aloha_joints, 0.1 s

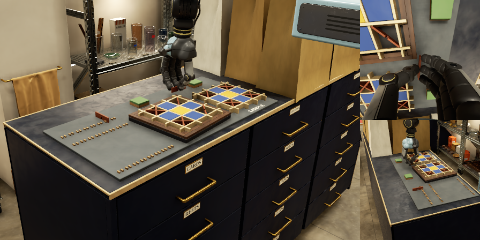R joints -7 63 -17 102 50 19 -40, 714 -68 67, 7 -1 -100, 99 -12 8, 0, tips 0 -13 175, 30 11 178, 0 10 178, -30 8 178. Torso joints 827. Base. Camera -177 997 574, 58 -70 -42, -76 -64 2
[-0.127, 1.095, -0.290, 1.773, 0.864, 0.323, -0.706, 0.00, 0.000, -0.013, 0.175, 0.030, 0.011, 0.178, 0.000, 0.010, 0.178, -0.030, 0.008, 0.178, 0.827, 0.000, 0.000, 0.000]

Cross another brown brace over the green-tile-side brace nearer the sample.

[-0.247, 1.074, -0.370, 1.829, 0.914, 0.343, -0.523, 0.00, 0.000, 0.008, 0.165, 0.030, 0.000, 0.173, 0.000, 0.001, 0.174, -0.030, -0.003, 0.173, 0.828, 0.000, 0.000, 0.000]
